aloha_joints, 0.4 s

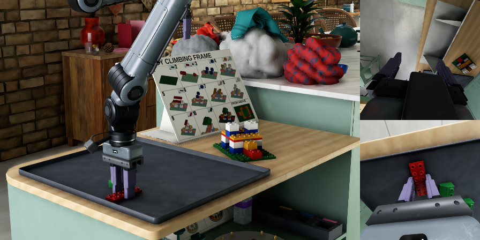R joints -24 50 -86 80 24 -27 74, -135 -334 20, 0 0 -100, -3 100 0, 31. L joints 23 -6 -13 82 1 -106 13, 546 118 326, 0 0 -100, 0 -100 0, 94. Torso joints 683. Base. Camera -1076 -1389 540, 72 66 -24, 68 -74 0
[0.405, -0.097, -0.235, 1.426, 0.020, -1.841, 0.235, 1.00, -0.424, 0.869, -1.493, 1.399, 0.416, -0.472, 1.286, 0.33, 0.683, 0.000, 0.000, 0.000]

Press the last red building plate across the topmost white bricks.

[0.405, -0.097, -0.235, 1.425, 0.020, -1.842, 0.235, 1.00, -0.422, 1.018, -1.449, 1.663, 0.387, -0.585, 1.299, 0.22, 0.683, 0.000, 0.000, 0.000]
